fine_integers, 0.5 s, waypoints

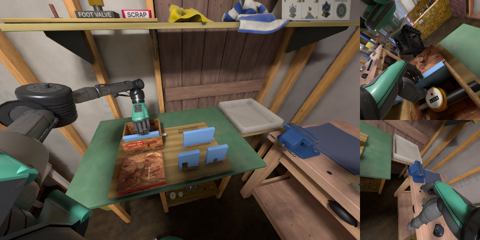R 397 -417 274, 0 0 -100, 100 0 0, 96, tips 15 -12 123, 21 106 124, 4 106 125, -13 107 122, -28 104 102. L 443 392 148, 0 -1 -100, 83 55 0, 31, tips 15 -23 124, 21 -67 124, 4 -70 124, -13 -72 122, -27 -73 109. Base. Camera 91 31 570, 73 29 -62, 36 -93 -1
39664,-41729,27444,-22198,-22206,-3,9600,1495,-1203,12307,2111,10564,12424,395,10632,12532,-1254,10668,12163,-2815,10435,10223,44344,39168,14827,14841,27643,-99,3083,1478,-2275,12412,2076,-6680,12409,362,-7036,12438,-1254,-7195,12193,-2716,-7328,10902,0,0,0

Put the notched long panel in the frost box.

39663,-41647,27512,-22194,-22209,4,9600,1492,-1200,12307,2112,10562,12425,393,10631,12533,-1256,10666,12164,-2816,10434,10224,44992,38884,16827,13733,28252,49,4975,1477,-1749,12412,2105,-8146,12542,379,-7962,12544,-1254,-7696,12193,-2716,-7928,10902,0,21,-2
